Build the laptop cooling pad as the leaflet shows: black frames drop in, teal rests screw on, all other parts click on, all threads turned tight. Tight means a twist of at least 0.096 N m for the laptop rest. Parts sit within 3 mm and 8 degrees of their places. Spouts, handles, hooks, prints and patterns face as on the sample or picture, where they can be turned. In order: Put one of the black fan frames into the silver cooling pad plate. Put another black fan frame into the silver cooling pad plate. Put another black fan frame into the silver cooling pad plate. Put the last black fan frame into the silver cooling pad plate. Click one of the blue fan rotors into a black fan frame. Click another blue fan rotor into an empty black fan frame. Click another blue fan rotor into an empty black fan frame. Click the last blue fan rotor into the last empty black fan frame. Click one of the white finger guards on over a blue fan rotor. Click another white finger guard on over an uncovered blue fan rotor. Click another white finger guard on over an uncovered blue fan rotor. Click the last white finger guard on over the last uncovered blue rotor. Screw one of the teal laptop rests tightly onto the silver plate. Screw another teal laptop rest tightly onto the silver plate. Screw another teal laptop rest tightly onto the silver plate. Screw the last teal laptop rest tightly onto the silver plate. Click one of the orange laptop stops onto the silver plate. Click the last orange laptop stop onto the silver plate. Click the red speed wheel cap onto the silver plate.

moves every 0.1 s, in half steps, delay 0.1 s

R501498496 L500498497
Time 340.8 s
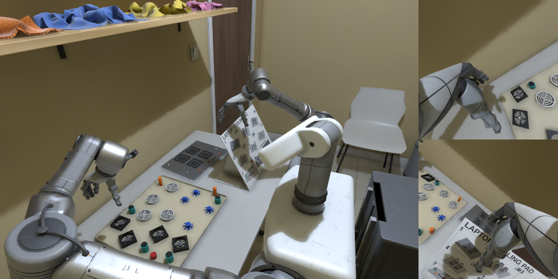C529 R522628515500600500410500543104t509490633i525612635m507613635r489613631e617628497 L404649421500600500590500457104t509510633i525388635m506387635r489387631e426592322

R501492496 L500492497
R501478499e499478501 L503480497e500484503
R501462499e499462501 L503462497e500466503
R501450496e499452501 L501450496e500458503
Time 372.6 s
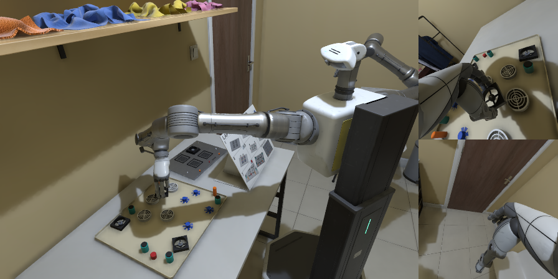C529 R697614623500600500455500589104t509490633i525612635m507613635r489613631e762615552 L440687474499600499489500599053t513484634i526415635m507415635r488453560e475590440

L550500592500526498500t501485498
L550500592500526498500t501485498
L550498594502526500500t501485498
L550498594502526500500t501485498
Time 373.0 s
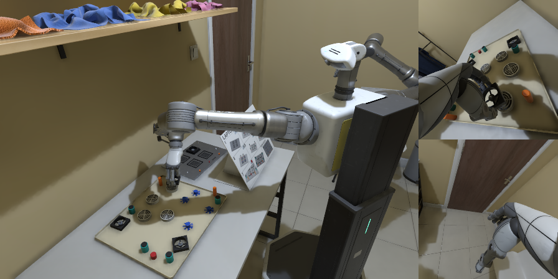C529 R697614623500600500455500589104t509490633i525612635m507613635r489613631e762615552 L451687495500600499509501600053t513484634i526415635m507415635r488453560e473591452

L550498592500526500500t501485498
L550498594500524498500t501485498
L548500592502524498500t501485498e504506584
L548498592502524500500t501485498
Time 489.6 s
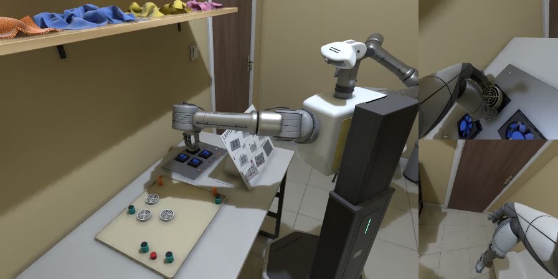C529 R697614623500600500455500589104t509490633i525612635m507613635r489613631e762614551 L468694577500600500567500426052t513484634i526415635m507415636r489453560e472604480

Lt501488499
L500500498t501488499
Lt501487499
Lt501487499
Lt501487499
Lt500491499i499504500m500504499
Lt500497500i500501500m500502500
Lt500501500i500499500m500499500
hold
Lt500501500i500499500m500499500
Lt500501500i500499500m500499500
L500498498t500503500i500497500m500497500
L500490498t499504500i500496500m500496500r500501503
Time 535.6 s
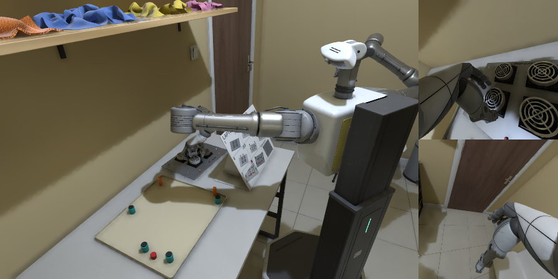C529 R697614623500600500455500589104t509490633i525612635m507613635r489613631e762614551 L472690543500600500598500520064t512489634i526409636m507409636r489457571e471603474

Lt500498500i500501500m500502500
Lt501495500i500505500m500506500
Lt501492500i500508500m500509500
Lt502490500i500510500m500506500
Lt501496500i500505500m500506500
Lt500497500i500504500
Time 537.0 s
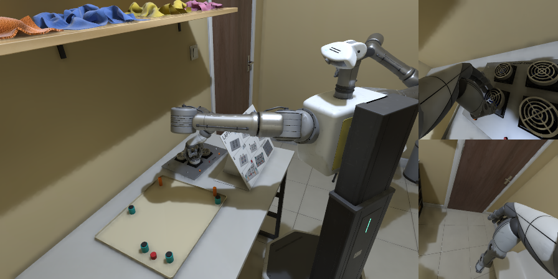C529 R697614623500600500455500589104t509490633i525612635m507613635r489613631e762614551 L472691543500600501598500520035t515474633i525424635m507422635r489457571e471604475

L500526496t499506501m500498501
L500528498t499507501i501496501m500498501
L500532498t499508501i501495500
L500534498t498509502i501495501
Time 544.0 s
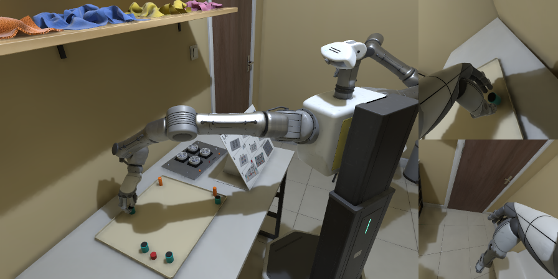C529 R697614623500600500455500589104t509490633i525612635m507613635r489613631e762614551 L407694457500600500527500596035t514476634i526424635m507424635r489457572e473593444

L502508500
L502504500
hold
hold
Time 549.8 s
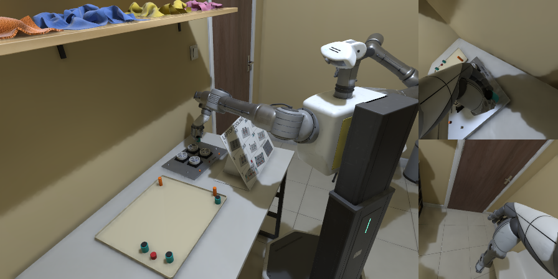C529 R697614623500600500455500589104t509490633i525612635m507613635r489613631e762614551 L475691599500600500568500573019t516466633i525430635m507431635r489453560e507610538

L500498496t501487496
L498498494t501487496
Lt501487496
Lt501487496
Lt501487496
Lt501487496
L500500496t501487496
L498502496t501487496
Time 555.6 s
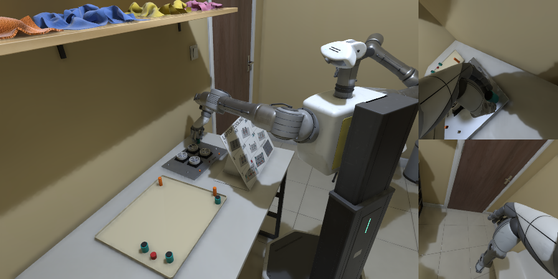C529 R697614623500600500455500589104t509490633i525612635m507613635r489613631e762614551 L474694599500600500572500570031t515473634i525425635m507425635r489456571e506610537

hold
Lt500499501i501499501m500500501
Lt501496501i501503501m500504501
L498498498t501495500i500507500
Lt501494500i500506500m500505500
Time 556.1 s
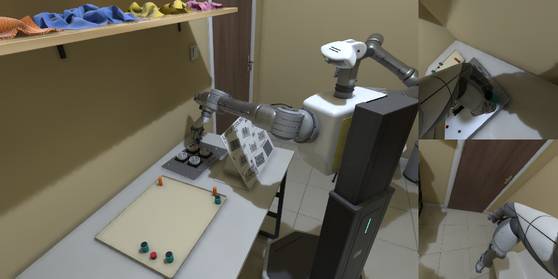C529 R697614623500600500455500589104t509490633i525612635m507613635r489613631e762614551 L475694599500600500572500570028t515471635i526426636m507427636r489456571e506611538

Lt501494500i500506500m500506500
Lt500496499i500501500m500502499
Lt501490497i499504498m500504498r500500498
L498498498500506500500t501484494i498507497m500506496r500500497
L498498496500516500500t501483495m500507497r500500497
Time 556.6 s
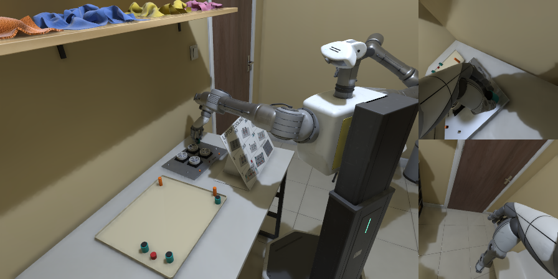C529 R697614623500600500455500589104t509490633i525612635m507613635r489613631e762614551 L474694599500600500572500570021t515468635i526431636m507431635r489456571e506611538

L498498496500536500500t501483495i499508498m500508497r500500497
L498496496500558500500t501483495r500500497
L498496496502578500500t501483495i499508498r500500497
L498498498502592500500t501483495r500500497
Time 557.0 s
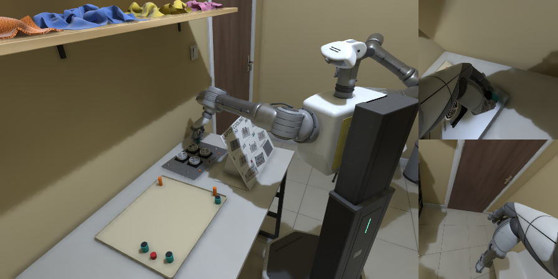C529 R697614623500600500455500589104t509490633i525612635m507613635r489613631e762614551 L474694599500600499588501548019t516467634i525432635m507432635r489456567e501605533

L498498498500598500500t501483495r500499497
L498498498500600498500t501483495r500499497
L498498498500600498500t501483495r500499497
L498498498502598498500t501482495r500499498e458484434
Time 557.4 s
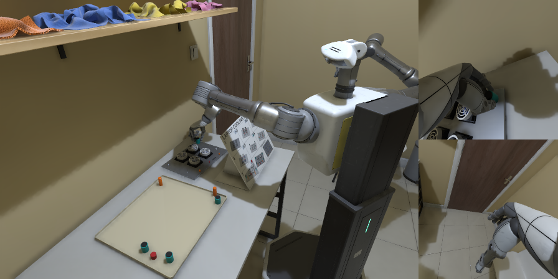C529 R697614623500600500455500589104t509490633i525612635m507613635r489613631e762614551 L474694599500600499598500478019t516467634i525432635m507432635r489455563e491595521

L498498498502598498500t501482495
L500498496500596498500t501482495m500506498r499499499e468504444
L500498498502584498500t501483495
L500498500504566498500t501484495m500508498
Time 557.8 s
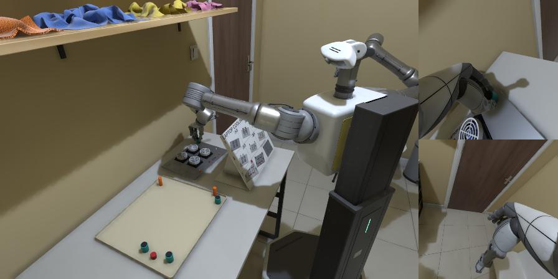C529 R697614623500600500455500589104t509490633i525612635m507613635r489613631e762614551 L475694598500600498558499418019t516466634i525431635m507431635r489454561e482593507

L498498500504540498500t501483495
Lt501483495m499508497
L500498500502502500500t501483495m499507497
Lt501483494
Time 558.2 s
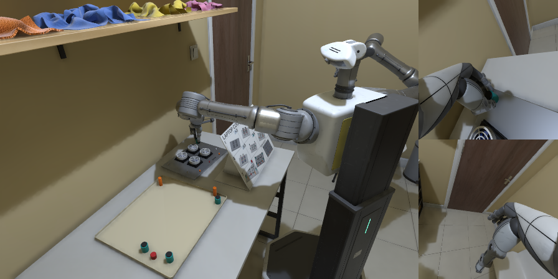C529 R697614623500600500455500589104t509490633i525612635m507613635r489613631e762614551 L474694598500600500528500404019t516467634i525432635m507432635r488454560e478599500

Lt501482495
Lt501485495i499506498m500505498
Lt500494498i500503499m500502499
Lt500500501i500499500m500499500
Lt500501500
Li500499500m500499500
L502500498500480500500t500500499i500499500m500499500
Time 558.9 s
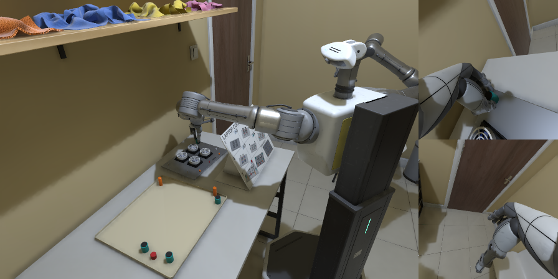C529 R697614623500600500455500589104t509490633i525612635m507613635r489613631e762614551 L474694599500600500528500404022t515470635i526431635m506431635r488454560e478599500

L502500496500456500500t500501500i500497500m500497500
L502498498500436500500t499505500i500494500m500494500r500501502e526470544
L500496498498414500500r500501506
L498496500500400502500t500503500i500497500r501502508
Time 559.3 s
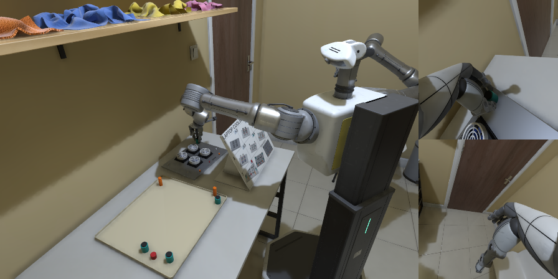C529 R697614623500600500455500589104t509490633i525612635m507613635r489613631e762614551 L475695598501600500554500416027t515471634i526428635m506428635r488454560e482593506

L498496500500398504500r501502507
L498498500498396502500m501500500r501501505
L500496498498396502500
L502498498498396502500r500500502
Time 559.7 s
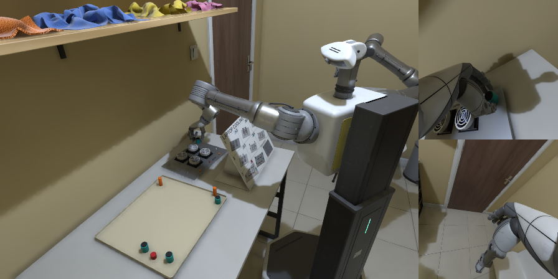C529 R697614623500600500455500589104t509490633i525612635m507613635r489613631e762614551 L474694599501600501597499476033t514474634i526425635m506425635r489457569e490595520

L502500498498396502500
L502500496498404500500
L502500496500422500500
L502500496500446500500
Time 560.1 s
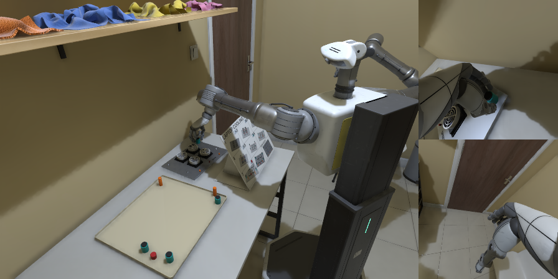C529 R697614623500600500455500589104t509490633i525612635m507613635r489613631e762614551 L474694599500600500587500550033t514474634i526425635m507425635r489457571e501605533

L500498496500474500500
L500498496
hold
hold
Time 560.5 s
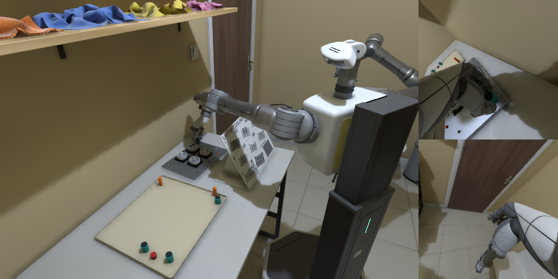C529 R697614623500600500455500589104t509490633i525612635m507613635r489613631e762615551 L474694599500600500572499570033t514474634i526425635m507425635r489457571e506611537

Lt501496500i500502500m500503500
Lt501494500i500506500m500505500
Li500509500
Lt501495500i500504500m500505500
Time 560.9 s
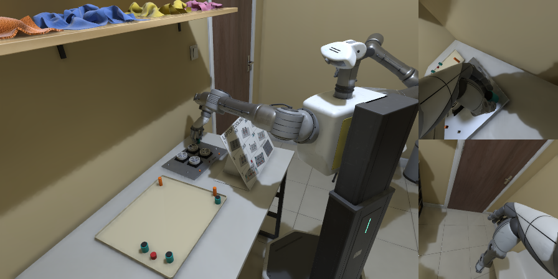C529 R697614623500600500455500589104t509490633i525612635m507613635r489613631e762615551 L474694599500600500572500570025t515470634i526428635m507428635r489457571e506611537

Lt500498500i500504500m500505500
Lt500497499i500502500m500501500
L500498498500506500500t501491497i499505498m499503498r500500498
L500498498500518500500t501487496i499506498m499504498r500500497
L500498498500540500500t501488497r500500497
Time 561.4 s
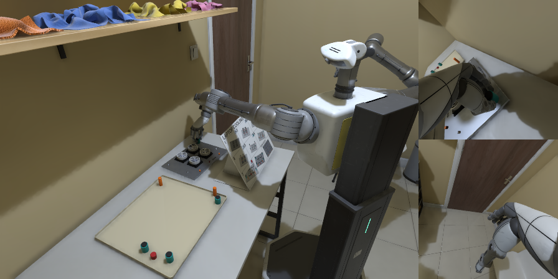C529 R697614623500600500455500589104t509490633i525612635m507613635r489613631e762614551 L474694599500600500573500568021t515469634i526431636m507431635r489457571e506610537

L498496496500560500500t501488497i499507498m500505498r500500497
L498498496500580500500t501488497r500500497
L498498498502592500500t501486496i499508498m500506498r500500497
L498498498502596500500t501484496r500500497
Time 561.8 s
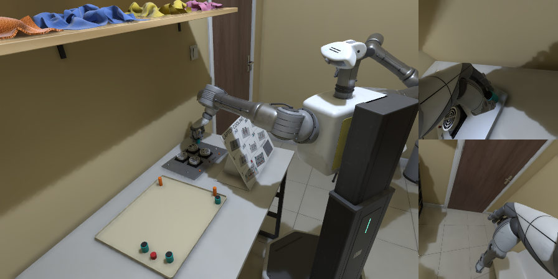C529 R697614623500600500455500589104t509490633i525612635m507613635r489613631e762614551 L474694599500600499595500531020t516468634i526432635m506432635r489456567e498602530

L498498498500598500500t501483495i499508498m500506498r500499497e456462438
L498498498500598498500t501483495r500499497
L498498498500598498500t501483495
L498498498502594498500t501483495r500499498
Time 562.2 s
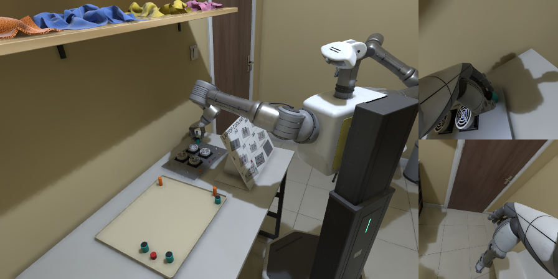C529 R697614623500600500455500589104t509490633i525612635m507613635r489613631e762614551 L474694599500600499591500458019t516467634i526432635m506432635r489456563e488593517

L500498498502588498500t501483495
L500498498502578498500t501483495r499499499
L500498498502566498500t500484495i498509497r499498499
L498498500502542498500t500484495
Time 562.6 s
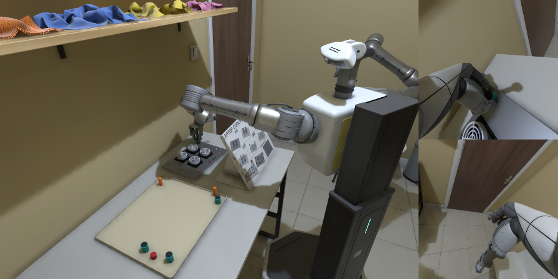C529 R697614623500600500455500589104t509490633i525612635m507613635r489613631e762614551 L474694598499600499546499411019t516467634i526432635m506432635r489455561e480595504

Lt500484495m500507497
L500498500502502498500t500483495
Lt500484496m500505498
Lt500489497i499505499m500503499
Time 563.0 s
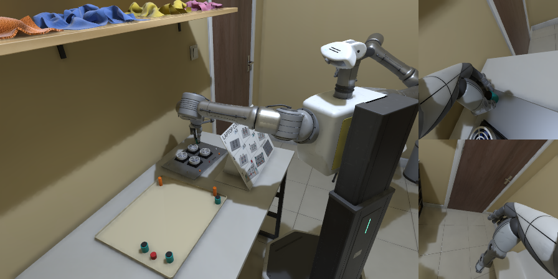C529 R697614623500600500455500589104t509490633i525612635m507613635r489613631e762614551 L474694598500600499528500404019t516467634i526432635m506432635r488453560e478600500

Lt500495499i500502500m500501500
L500498498t500499500i500499500m500499500
Lt500500499
Lt500500499
L502500498500482500500t500500499i500499500m500499500
L502500498500458500500t500501500i500498500m500498500
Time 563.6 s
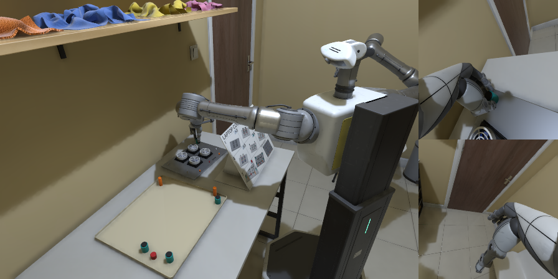C529 R697614623500600500455500589104t509490633i525612635m507613635r489613631e762614551 L474694599500600500528500404022t515470634i526431635m506431635r488453560e478600499

L502498498498438500500t499504500i500494500m500494500r500501502
L500496498498416502500t499504500i500495500m500494500r501503506e530484552
L498496498500402502500m500496500r501503507
L498496500500396504500t500501500r501502507
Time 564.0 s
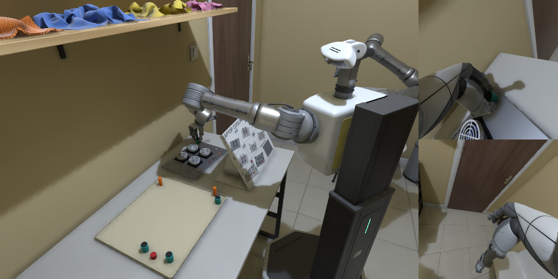C529 R697614623500600500455500589104t509490633i525612635m507613635r489613631e762614551 L475695598501600499567499426030t515473634i526426635m506426635r489454562e483593508

L498496498498396504500r500501505
L500498498498396502500r500500504
L502500498498398502500
L502500496498396502500r500500501
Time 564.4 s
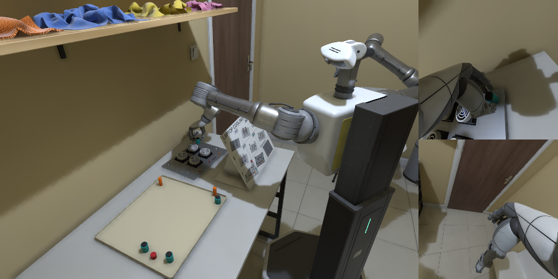C529 R697614623500600500455500589104t509490633i525612635m507613635r489613631e762614551 L474694599501600501600499494033t515474634i526425635m506425635r489457570e492597523

L502500496498402500500
L502500496498420500500
L502500496500444500500
L500500496500472500500
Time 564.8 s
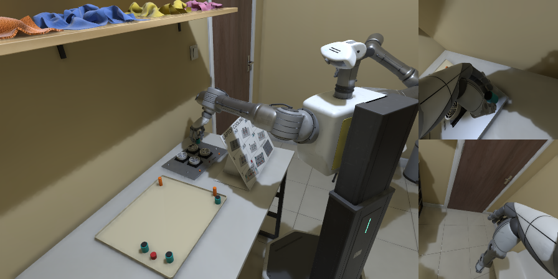C529 R697614623500600500455500589104t509490633i525612635m507613635r489613631e762615551 L474694599500600500580500560033t515474634i526425635m506425635r489456571e503609535

hold
L500498496
hold
Lt500498500i500503500m500502500
Lt501495500i500505500m500505500
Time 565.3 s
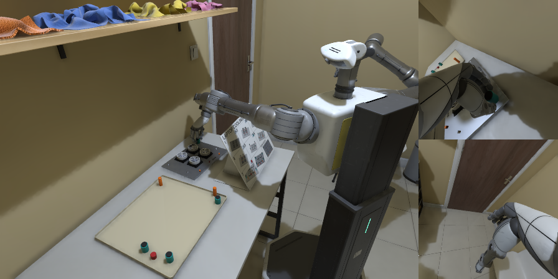C529 R697614623500600500455500589104t509490633i525612635m507613635r489613631e762615551 L474694599500600500572500569033t515474634i526425635m506425635r489456571e506611537

Lt501492500i500505500m500509500
Lt501496500i500505500m500504500
Lt500497500i500505500m500504500
Lt500497499i499502499m500501499
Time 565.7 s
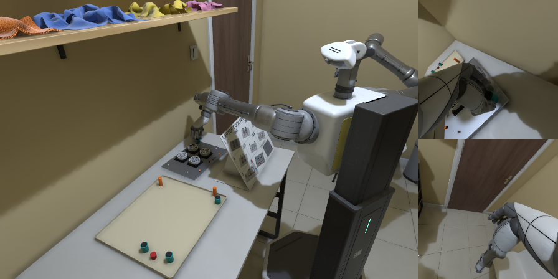C529 R697614623500600500455500589104t509490633i525612635m507613635r489613631e762615551 L474694599500600500572500569022t515469634i526430636m506431635r489456571e506611537

L500498496500502500500t501490497i499504498m500505498r500500498
L500500496500508500500t501488497i499504498r500500497
L500498496500522500500t501489497i499506499m500505498r500500497
L498498496500546500500t501489497r500500497
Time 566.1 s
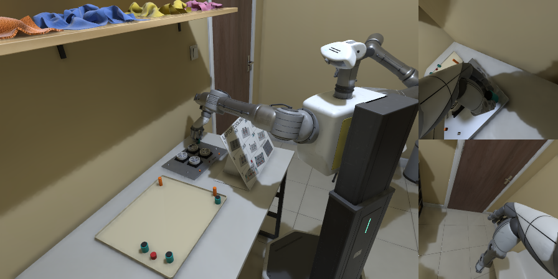C529 R697614623500600500455500589104t509490633i525612635m507613635r489613631e762615551 L474694599500600500575500566020t516467634i526431635m506431635r489456569e505611537

L498498496500568500500t500490497m500505498r500500497
L498498496502584500500t501488497i499506498m500506498r500500497
L498498498502594500500t501486496i499507498r500500497e454450448
L498498498500598500500t501484496m500507498r500499497
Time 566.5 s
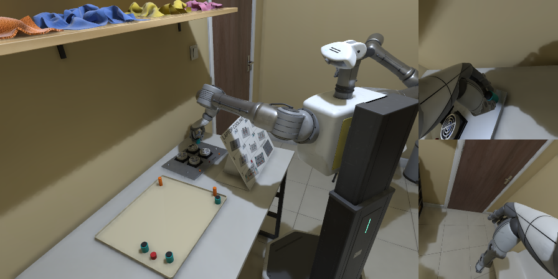C529 R697614623500600500455500589104t509490633i525612635m507613635r489613631e762615551 L474694599500600500599500517020t516468634i525432635m506432635r489456565e497602529

L498498498500600498500t501483495r500499497
L498498498500600498500t501484495i499507498
L498498498502598498500t501484495r500499498
L500500498502596498500t501484495
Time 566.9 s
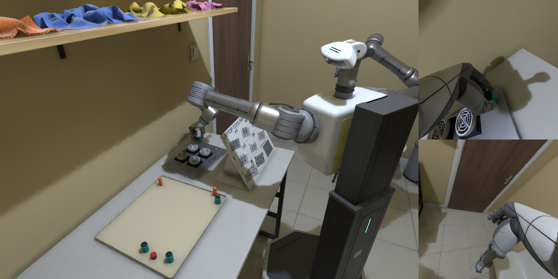C529 R697614623500600500455500589104t509490633i525612635m507613635r489613631e762614551 L474694599500600499584500445019t516468634i526432635m506432635r489455562e487594515

L500500498502590498500t501484495r500499499e472508450
L500500498502576498500t501484495r499499499
L500498498502558498500t500485496m500507497
L498498500502530498500t500485496
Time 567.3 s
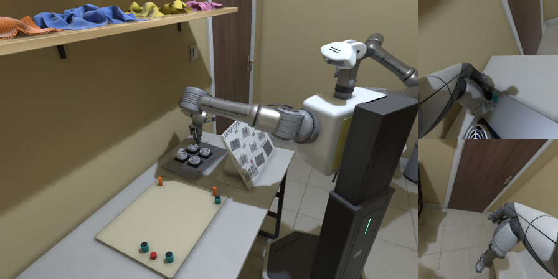C529 R697614623500600500455500589104t509490633i525612635m507613635r489613631e762614551 L474694598499600499536499407019t516467634i526432635m506432635r489454560e480596504

Lt500485496
Lt501484496
Lt500485496m500506498
Lt500491498i499504499m500503499
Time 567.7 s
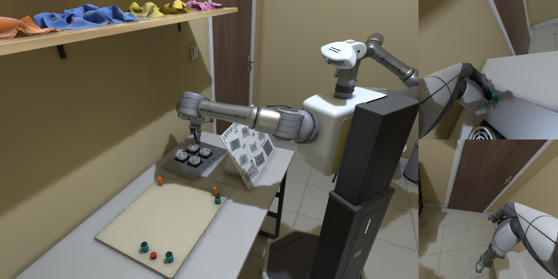C529 R697614623500600500455500589104t509490633i525612635m507613635r489613631e762614551 L474694598500600499528499404019t516468634i526432635m507432635r488454560e478600500

Lt500498500i500501500m500501500
Lt500501500i500499500m500499500
hold
L500500498500494500500i500499500m500499500
L502500496500470500500t500500499i500498500m500498500
L502500496500448500500t500503500i500496500m500496500
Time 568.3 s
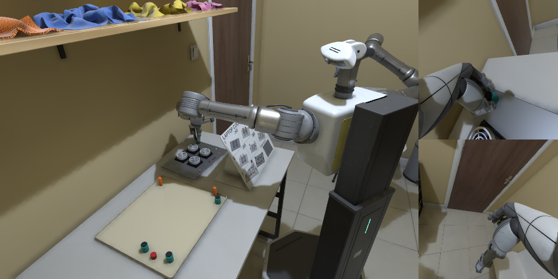C529 R697614623500600500455500589104t509490633i525612635m507613635r489613631e762614551 L474695598500600499533499406023t515470634i526431636m507431635r488454560e478599500

L502496498500428502500t499504500i500495500m500495500e528476550
L500496500500408502500r500501501
L498496500500398502500t500501500r500502505
L498496500498396502500r501503507
